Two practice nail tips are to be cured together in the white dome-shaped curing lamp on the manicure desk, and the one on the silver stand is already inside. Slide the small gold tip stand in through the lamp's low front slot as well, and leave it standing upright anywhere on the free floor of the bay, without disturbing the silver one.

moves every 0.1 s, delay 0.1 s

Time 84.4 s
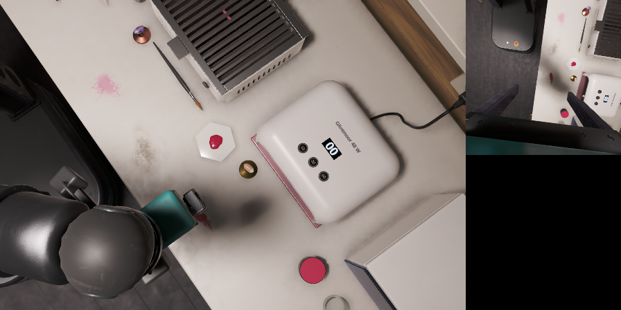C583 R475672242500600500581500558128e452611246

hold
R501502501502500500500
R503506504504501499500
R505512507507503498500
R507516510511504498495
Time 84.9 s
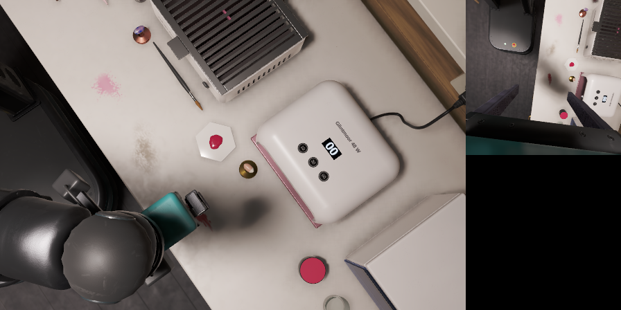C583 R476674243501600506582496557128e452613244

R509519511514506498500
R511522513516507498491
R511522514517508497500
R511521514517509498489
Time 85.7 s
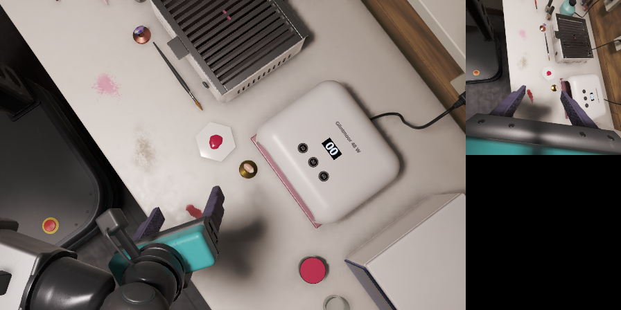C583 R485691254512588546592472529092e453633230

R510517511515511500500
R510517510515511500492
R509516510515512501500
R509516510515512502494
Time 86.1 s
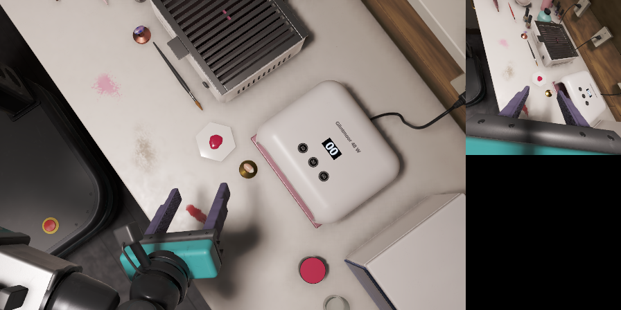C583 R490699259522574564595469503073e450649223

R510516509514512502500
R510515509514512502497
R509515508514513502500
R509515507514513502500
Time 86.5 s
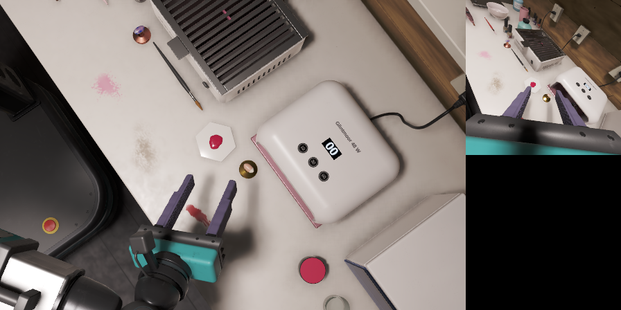C583 R493705263531562572595473482064e449659221

R509515507514513503500
R509515507513513503500
R509514507513512503500
R509514507513512504500
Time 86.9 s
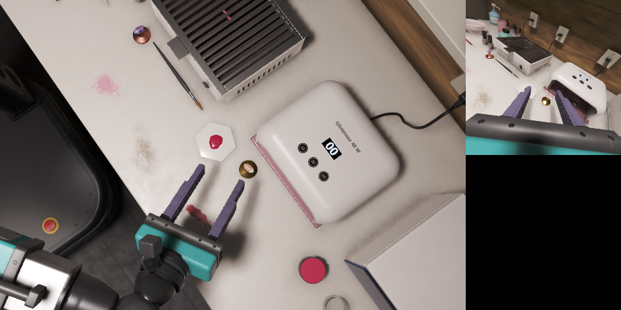C583 R498712266545546577589484458064e443676222

R508514505513512504500
R507513504511511504500
R505510503509509503500
R504506503506506502500
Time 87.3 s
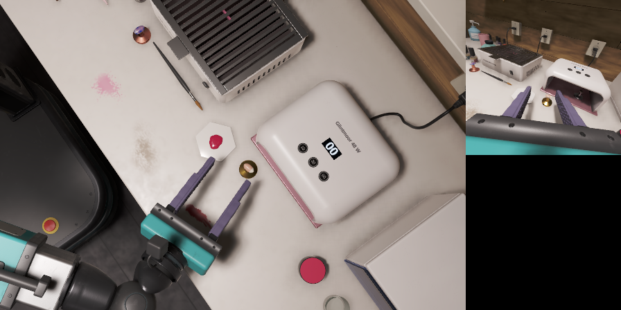C583 R500717268554537576582496443064e441684223

R502504501503504501500
hold
R500500500
hold
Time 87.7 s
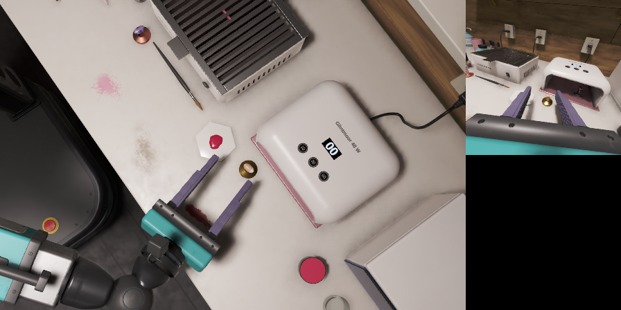C583 R501719268557534575579500439064e439688225

hold
R503503501
R507507502
R512513503
R516519504501500500493
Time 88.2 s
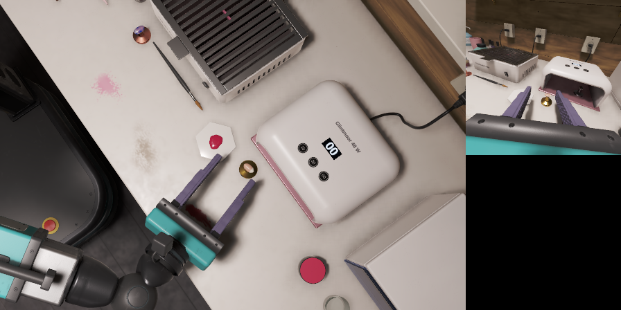C583 R503721269557535575580500439064e440689225

R515520504
R511517503500500500490
R507513503
R504510502
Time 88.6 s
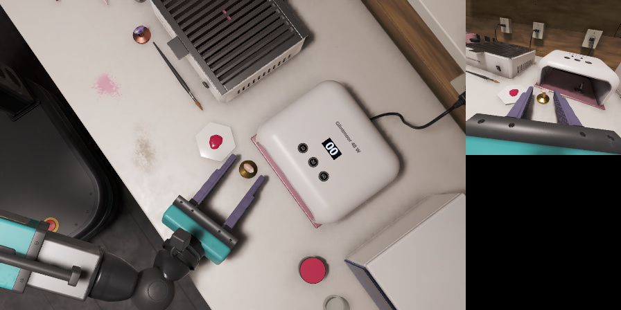C583 R509729271557534575580500440054e446696226

R502506501
hold
R500501500
R500501500500500500477
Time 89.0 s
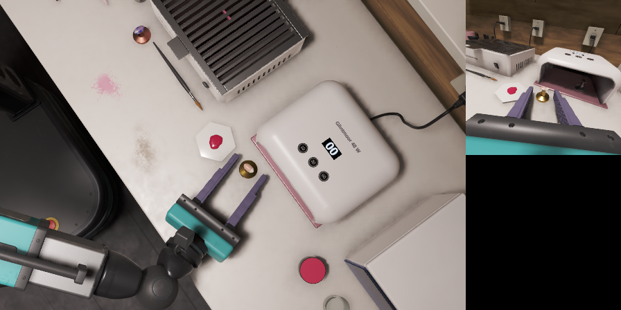C583 R510731271557534575580500440054e448699226

R500500500
hold
hold
hold
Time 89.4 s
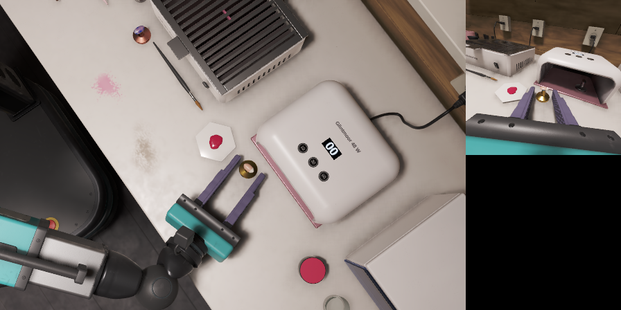C583 R510731271557534575580500440036e448699226

hold
R500499500
R500496500500500500497
R500493500500500500497
R500492500500500500497
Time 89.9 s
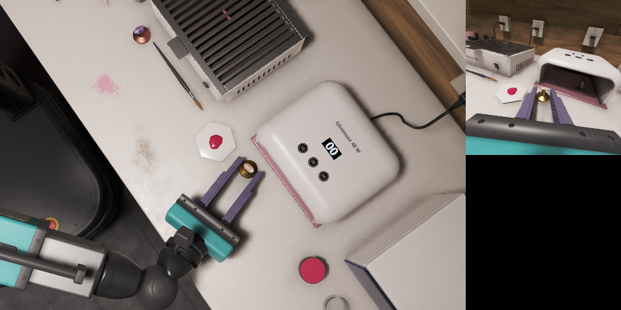C583 R510730271557534575580500440034e448698226

R500492500500500500497
hold
hold
hold
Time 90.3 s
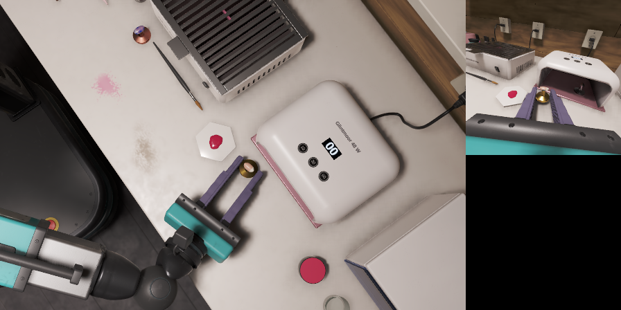C583 R510728271557534575580500440034e447696226

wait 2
R508499500500501500500
R516499500500503500500
R523500500500506500500
R526500501500510500500
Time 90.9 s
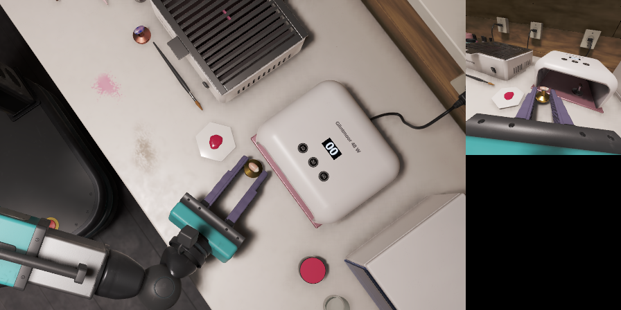C583 R513727271558534574579500438034e450696227

R526499503500512500500
R524499507500511500500
R524500511500510500500
R523500514500509499500
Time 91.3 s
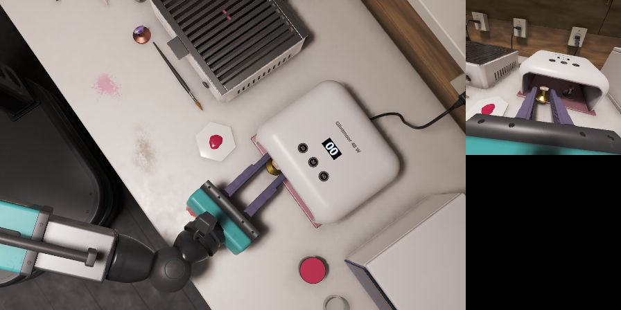C583 R524727273568534564568500427034e453696234

R519501513
R513503510500502500500
R508505506
R504505503
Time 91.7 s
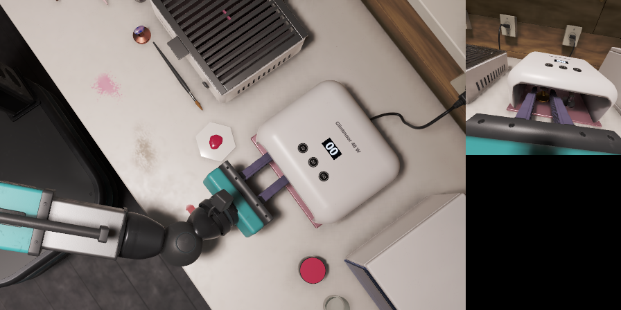C583 R532728278574534558562500422034e457696242

R501503501
hold
hold
hold
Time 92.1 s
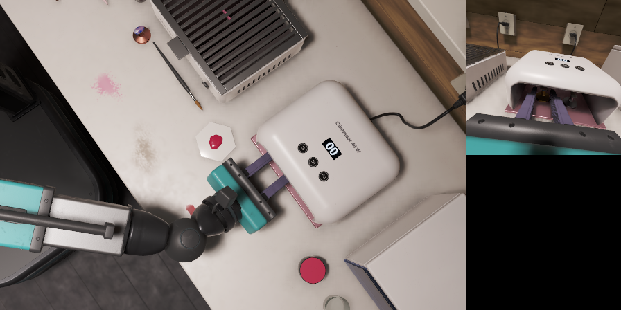C583 R533730279574534558562500422034e458698242

R500500500500500500516
hold
hold
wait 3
R497499497
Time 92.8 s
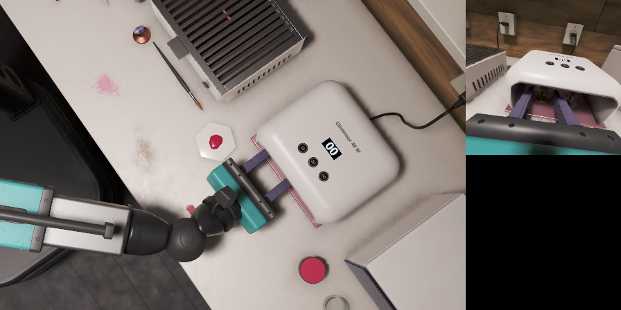C583 R533730279574534558562500422050e458698242

R491498492
R484496487
R477495482
R472495478500500500503
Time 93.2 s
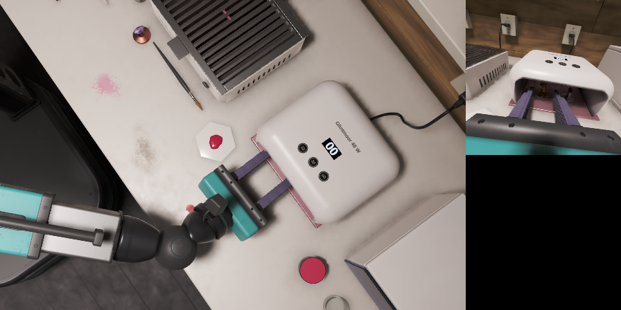C583 R527728274574534558562500421050e452696238

R468494474
R467491473500500500524
R469488475
R475489480500499500525
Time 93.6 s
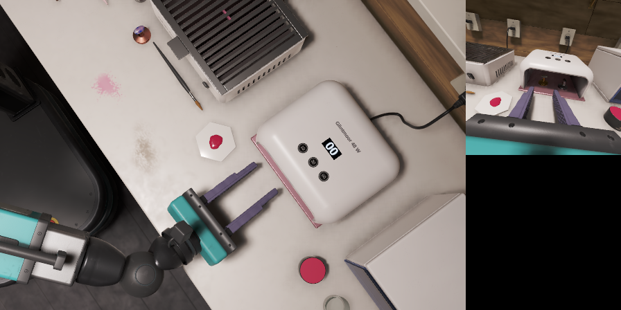C583 R514725264574534558562500421061e442694232

R482492486
R490495492
R496498497
hold
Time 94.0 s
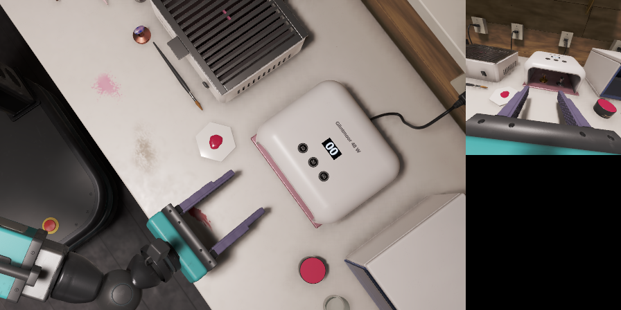C583 R508722259573534559562500422075e434691226

hold
hold
hold
hold
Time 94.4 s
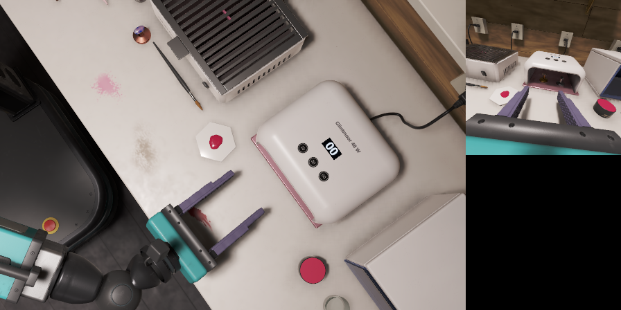C583 R508722259573534559562500422075e434691226

hold
hold
hold
hold
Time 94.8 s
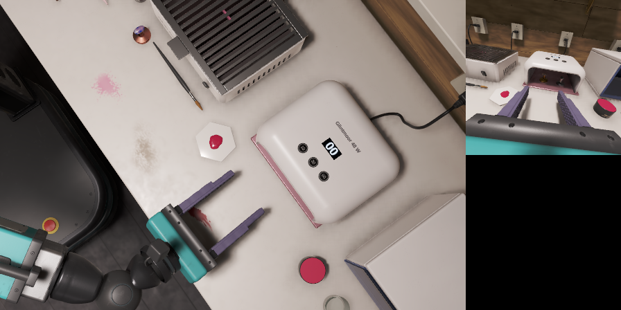C583 R508722259573534559562500422075e434691226

done
